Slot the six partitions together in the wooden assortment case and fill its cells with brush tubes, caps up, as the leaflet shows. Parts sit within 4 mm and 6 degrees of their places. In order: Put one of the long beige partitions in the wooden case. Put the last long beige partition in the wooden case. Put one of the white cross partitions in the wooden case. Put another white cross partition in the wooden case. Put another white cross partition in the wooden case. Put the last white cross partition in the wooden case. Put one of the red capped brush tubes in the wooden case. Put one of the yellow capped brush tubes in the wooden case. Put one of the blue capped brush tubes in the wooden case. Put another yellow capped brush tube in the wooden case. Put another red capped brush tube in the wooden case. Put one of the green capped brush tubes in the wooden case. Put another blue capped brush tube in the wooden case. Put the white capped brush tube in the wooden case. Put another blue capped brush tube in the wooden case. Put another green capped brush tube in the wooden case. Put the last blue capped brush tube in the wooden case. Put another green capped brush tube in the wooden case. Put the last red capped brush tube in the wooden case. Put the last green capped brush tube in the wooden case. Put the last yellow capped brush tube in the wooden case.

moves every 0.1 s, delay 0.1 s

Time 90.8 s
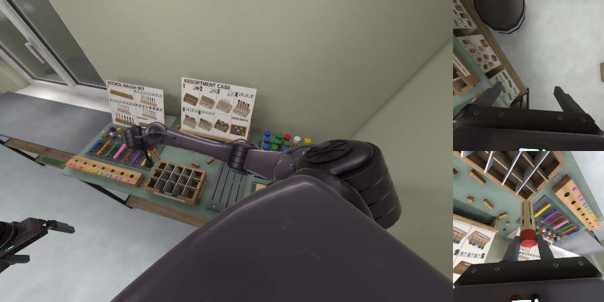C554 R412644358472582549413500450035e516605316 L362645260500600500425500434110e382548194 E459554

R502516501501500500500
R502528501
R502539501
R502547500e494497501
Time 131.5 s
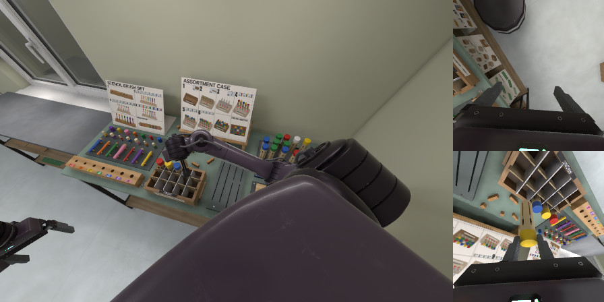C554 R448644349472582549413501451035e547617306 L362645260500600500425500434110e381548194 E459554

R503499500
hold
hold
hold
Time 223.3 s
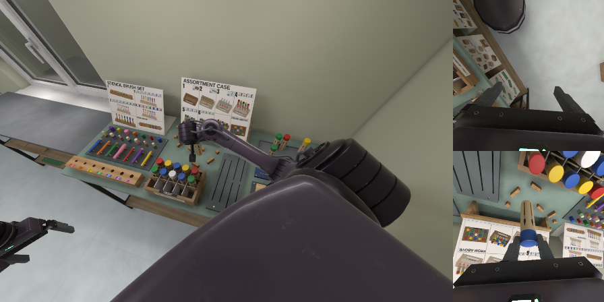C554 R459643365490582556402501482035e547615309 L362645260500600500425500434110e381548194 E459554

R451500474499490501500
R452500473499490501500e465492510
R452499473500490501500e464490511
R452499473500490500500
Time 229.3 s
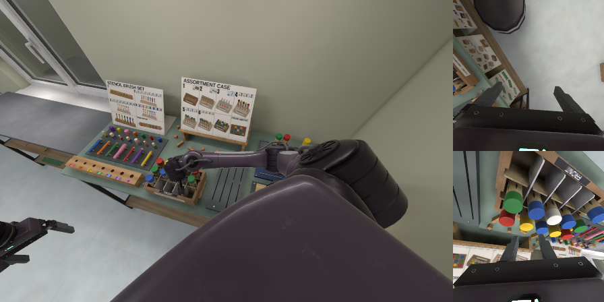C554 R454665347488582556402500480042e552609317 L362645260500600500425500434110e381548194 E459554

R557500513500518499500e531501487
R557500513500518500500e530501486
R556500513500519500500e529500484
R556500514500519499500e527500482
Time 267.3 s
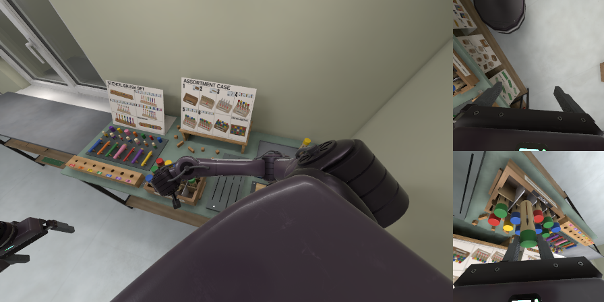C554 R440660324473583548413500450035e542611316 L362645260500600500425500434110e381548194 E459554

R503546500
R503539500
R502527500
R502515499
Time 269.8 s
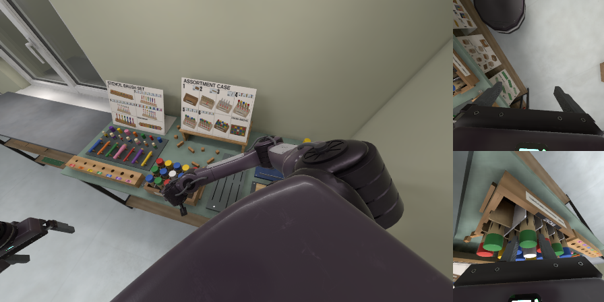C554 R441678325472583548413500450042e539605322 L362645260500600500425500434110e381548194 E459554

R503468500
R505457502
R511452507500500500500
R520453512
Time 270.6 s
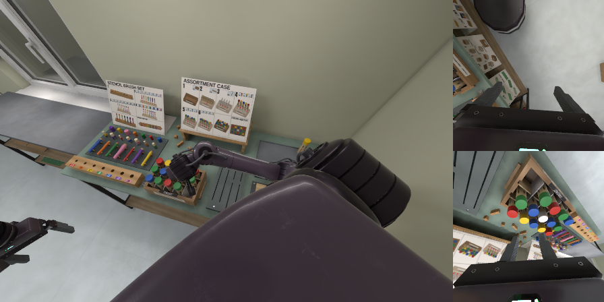C554 R455646334472583548413499450042e553616306 L362645260500600500425500434110e381548194 E459554

R547491530501504499500
R547496530501505499500
R547498530500506500500
R548499529500506500500e517497487
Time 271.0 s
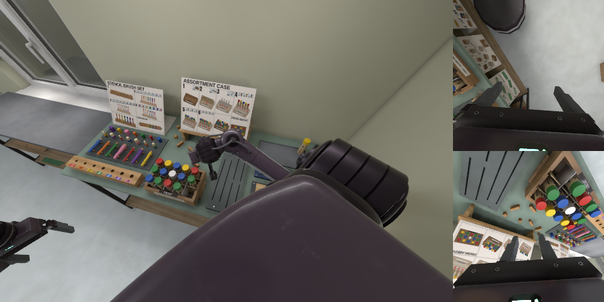C554 R475643348475583550411500455042e563619293 L362645260500600500425500434110e381548194 E459554

R548500528500506500500e518494493
R549499528501506500500e518494494
R550500526501506500500e518493493
R550500525500506500500e518492495
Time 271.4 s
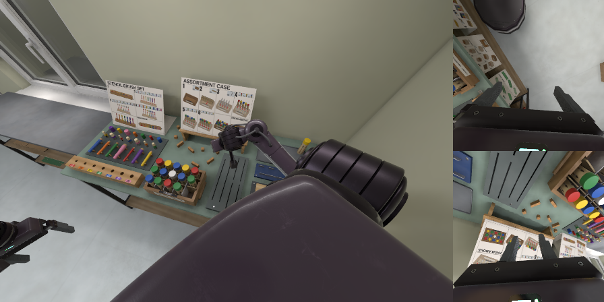C554 R499643362480583552407500464042e574616286 L362645260500600500425500434110e381548194 E459554

R550500523500506500500e519490496
R551500522500506499500e519489495
R552499521500506499500e516490494
R552499520501506500500e515490493
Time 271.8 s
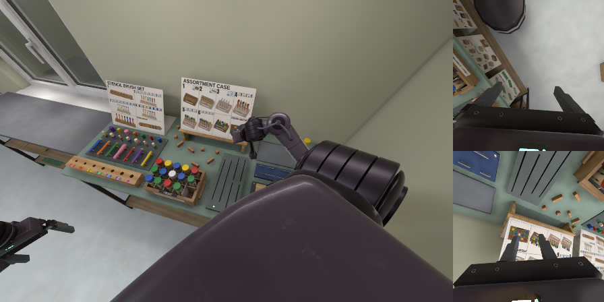C554 R521643373485583553404500473042e583612283 L362645261500600500425500434110e381548194 E459554

R552500519501506500500
R552499518500506500500
R553499516500506500500
R553500515500506500500
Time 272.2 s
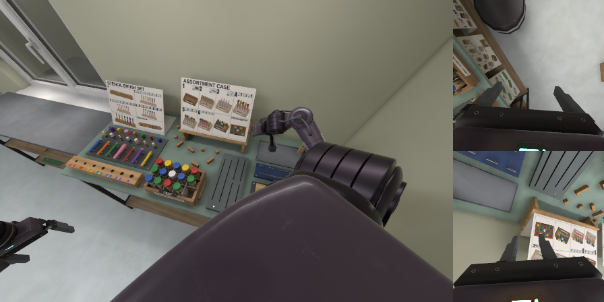C554 R542643380489583555402500480042e587609280 L361645260500600500425500434110e381548194 E459554

R553499514500506500500
R553499513501506499500
R554499511501507499500
R555499509500506500500
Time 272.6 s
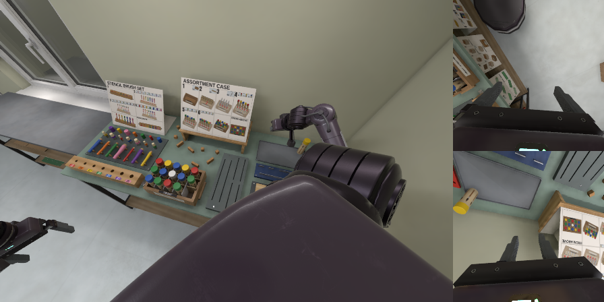C554 R568643387495583556400500491042e591605278 L361645261500600500425500434110e381548194 E459554

R554500509500506500500
R554502508500505500500
R553505508501504500500
R553508508501503499500
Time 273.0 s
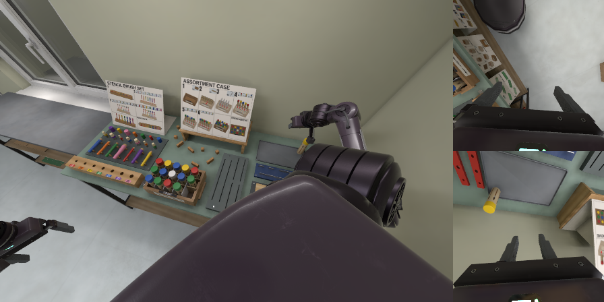C554 R589644391498583556400500497042e594603279 L361645261500600500425500434110e380548194 E459554

R551515507500502499500
R547522507
R539532505
R531538504
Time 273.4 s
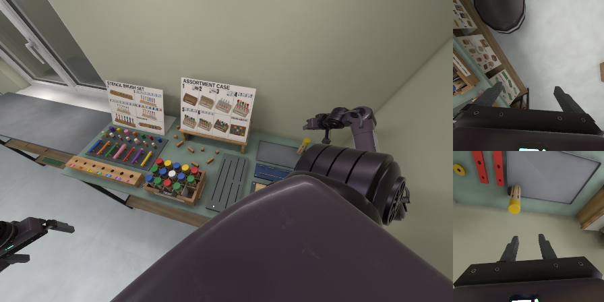C554 R613655396500583556400500500042e596599283 L361645261500600500425500434110e380548195 E459554

R520538502
R509534500
R503523499
R500511498
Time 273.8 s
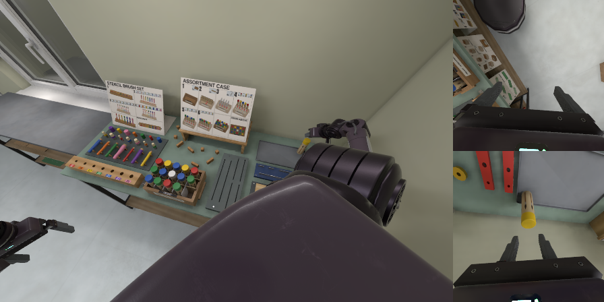C554 R619670397500583556400500500042e595599287 L361645260500600500425500434110e380548194 E459554

R499504498
hold
hold
hold
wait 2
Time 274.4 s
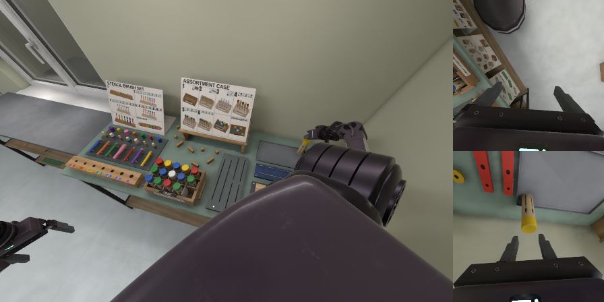C554 R619671397500583556400500500042e595600287 L361645261500600500425500434110e380548194 E459554

R498498498
hold
hold
hold
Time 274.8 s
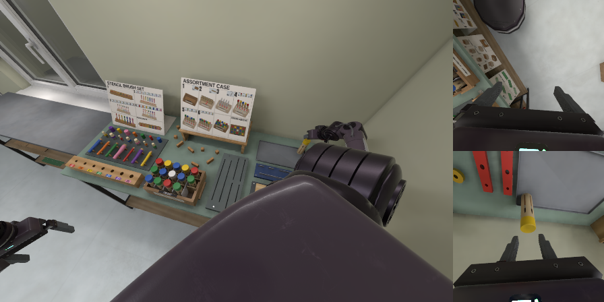C554 R618671397500583556400500500042e595600287 L361645261500600500425500434110e380548194 E459554

R499505499
R498511499
R498515499
R499516499
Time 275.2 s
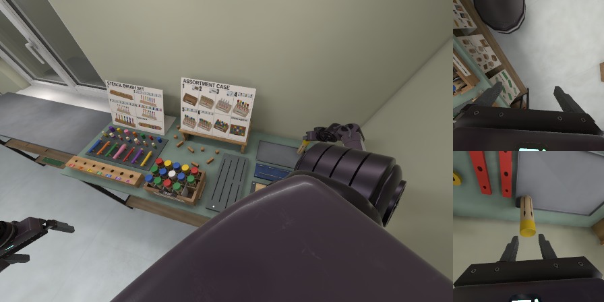C554 R618675397500583556400500500042e593601288 L361645261500600500425500434110e380548194 E459554

R499512498
R500507498
hold
hold
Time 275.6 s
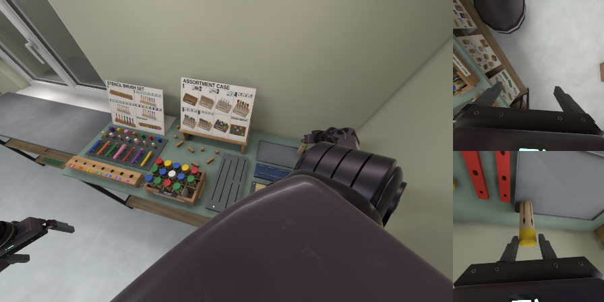C554 R618680396500583556400500500042e592601289 L361645261500600500425500434110e380548194 E459554

R500498499500500500489
hold
R499499499
hold
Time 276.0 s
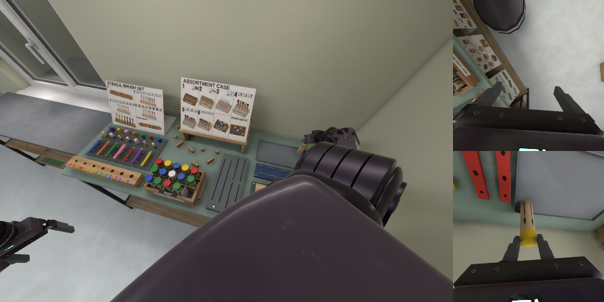C554 R618679397500583556400500500035e592601289 L361645261500600500425500434110e380548194 E459554

hold
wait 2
R500491499
R500481499
R499467498
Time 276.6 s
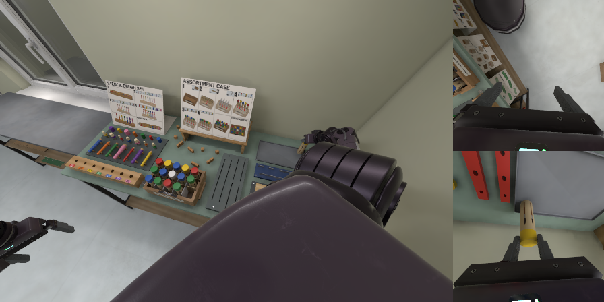C554 R618677396500583556400500500034e593601288 L361645260500600500425500434110e380548194 E459554

R497456497
R490450496e509492488
R482450494
R472456491
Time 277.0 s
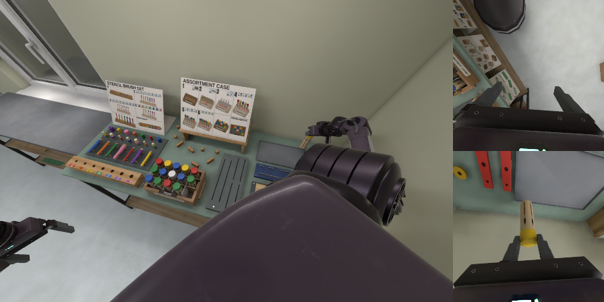C554 R616661396500583556400501500034e596599284 L361645260500600500425500434110e380548194 E459554

R463464489
R456474486
R451483485501498501500
R448492484500496501500
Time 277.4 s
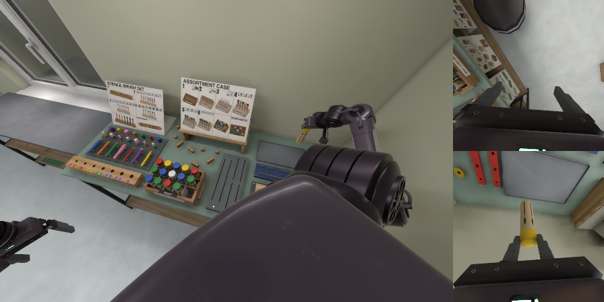C554 R600645391501583556400501500034e596601278 L361645261500600500425500434110e380548195 E459554

R447496483500495500500
R447499483500495500500
R447500482500494501500
R447499481500494501500e495506495
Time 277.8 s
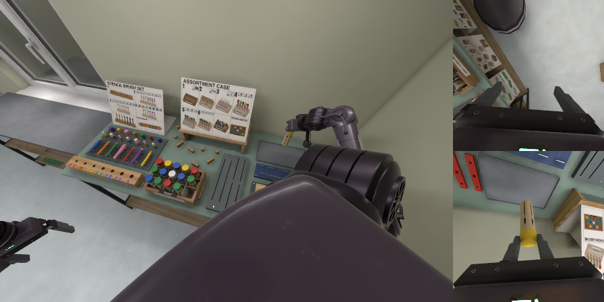C554 R577643384497583556400501494034e592605273 L361645261500600500425500434110e380548195 E459554

R448499480500494501500e495505496
R449499480500494500500
R450499480500494500500
R450500478500494501500
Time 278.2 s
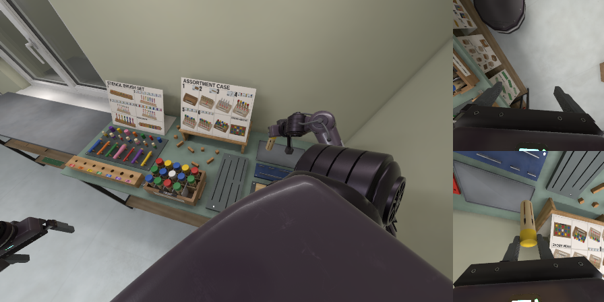C554 R551643375491583556401501484034e589608270 L361645261500600500425500434110e381548195 E459554

R450500477500494501500
R451500477500494500500
R451500477500494500500
R451500476500495501500
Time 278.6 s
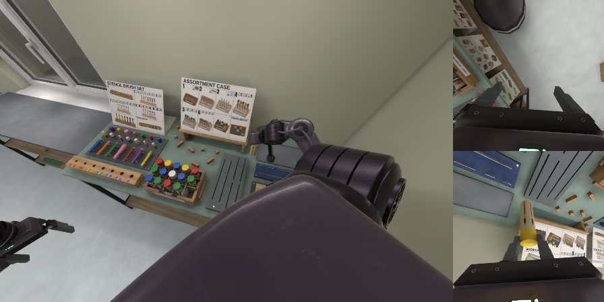C554 R532643366487583555403500476034e586611270 L361645261500600500425500434110e381548195 E459554

R452499475500494501500e492505509
R452499474500494500500e494504512
R452500474500494500500e494503516
R452500474500494501500e496501523
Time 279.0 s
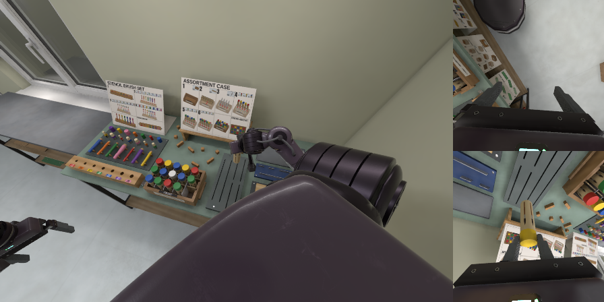C554 R507643354482583553406500467034e582613275 L361645261500600500425500434110e381548195 E459554

R453500474500494501500e494501529
R454500473500494501500e489502532
R454500472500494500500e482503533
R454501471500494500500
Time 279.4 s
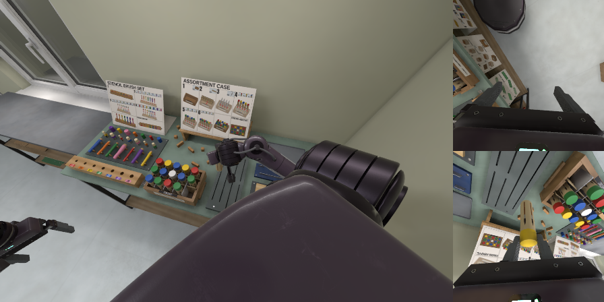C554 R486643342477582552409500459034e578613289 L362645261500600500425500434110e381548194 E459554

R453501471499494501500
R454500470499495501500
R455499470500496501500
R462500474500497501500
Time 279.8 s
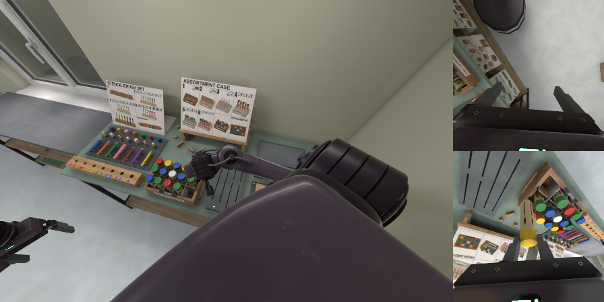C554 R465643329473583550412500452034e563616301 L362645260500600500425500434110e381548194 E459554

R470500480
R481500486
R491499492500499500500
R498499497
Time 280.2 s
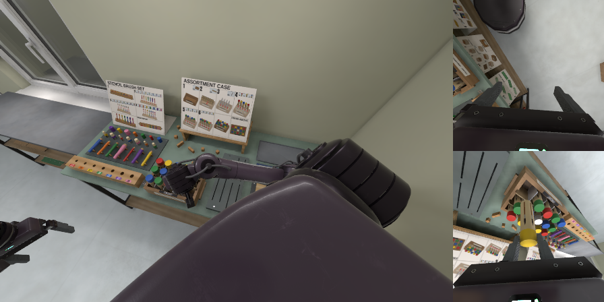C554 R453644322472583549413500451034e554617304 L362645260500600500425500434110e382548194 E459554

hold
hold
hold
hold
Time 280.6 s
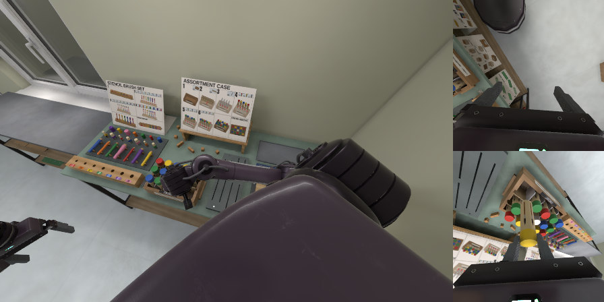C554 R453644321472583549413500450034e554617304 L362645260500600500425500434110e381548194 E459554

hold
R502500500
R503500500
R503500500
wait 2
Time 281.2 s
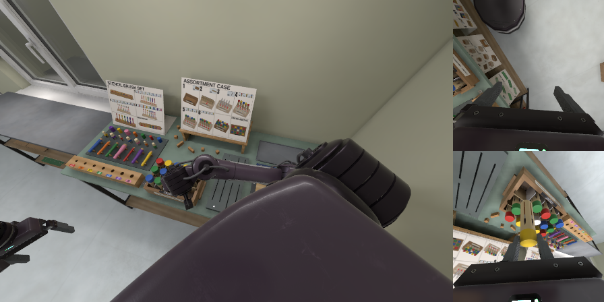C554 R453644321472582549413500450034e554617304 L362645260500600500425500434110e381548194 E459554

R502507500
R502517500
R501530500499500500500
R501540500
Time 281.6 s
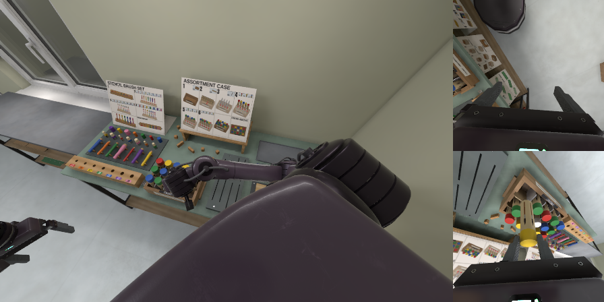C554 R453649322472582549413500450034e555613311 L362645260500600500425500434110e381548195 E459554

R501547500
R502549500
R502543500e484482523
R502534499
